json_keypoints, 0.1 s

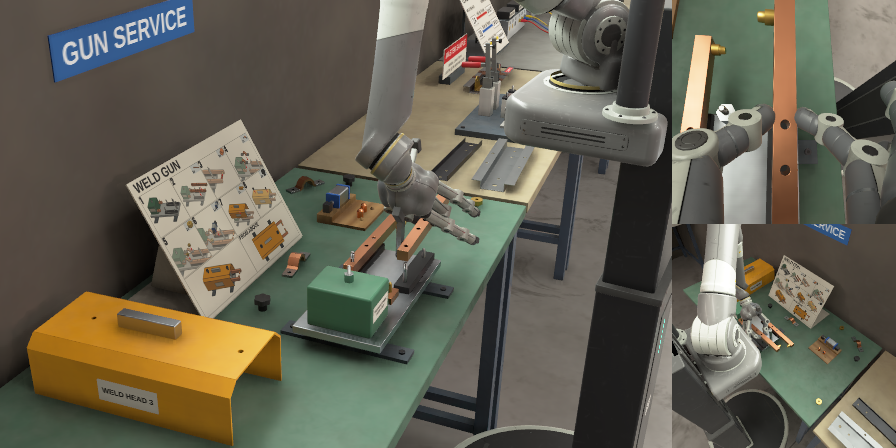R 300 173 147, -1 -68 -73, -100 -7 7, 16, tips 0 -20 176, 30 94 177, 0 19 178, -30 107 171. Base. Camera -301 1595 851, 45 -79 -42, -87 -49 0
{"arm": {"points": [300.2, 255.0, 234.8, 317.3, 174.1, 146.0, 281.9, 171.8, 148.4], "thumb": [0.0, -19.9, 175.5], "index": [30.3, 94.3, 176.6], "middle": [0.0, 18.9, 177.7], "ring": [-30.3, 106.6, 171.2]}, "base": [0.0, 0.0, 0.000]}

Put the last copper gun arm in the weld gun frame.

{"arm": {"points": [300.0, 256.3, 232.0, 309.9, 175.3, 143.4, 289.1, 174.0, 144.8], "thumb": [0.0, 0.2, 167.2], "index": [30.3, 94.3, 176.7], "middle": [0.0, -11.0, 162.7], "ring": [-30.3, 108.3, 170.4]}}
